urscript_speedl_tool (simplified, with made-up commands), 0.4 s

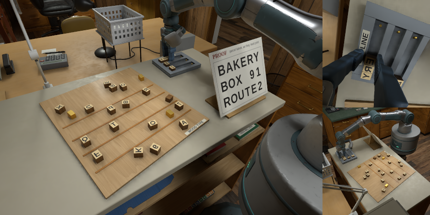R 66 479 949, 6 100 3, 56 -1 -83, 34. Base. Camera 514, 2 66 75, 100 -3 0

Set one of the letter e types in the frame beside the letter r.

speedl(in_tool([-0.030, 0.031, -0.072, 0.00, 0.00, -0.06]), a=5)
rq_move(160)
set_base([0.000, 0.000, 0.000])
